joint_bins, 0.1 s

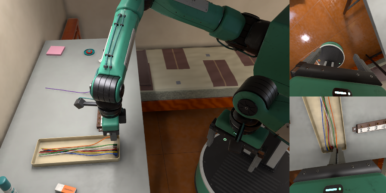R joints -55 130 38 93 111 -67 74, 613 -403 56, 0 -1 -100, -71 -71 0, 4. L joints 90 9 -77 98 -88 103 -91, 497 -67 149, 0 0 -100, 0 -100 0, 110. Torso joints 489. Camera 926 -6 702, -56 -47 -69, -65 76 1

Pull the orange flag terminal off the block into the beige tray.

125 129 127 127 127 131 128 1 128 128 128 128 128 128 128 255 128
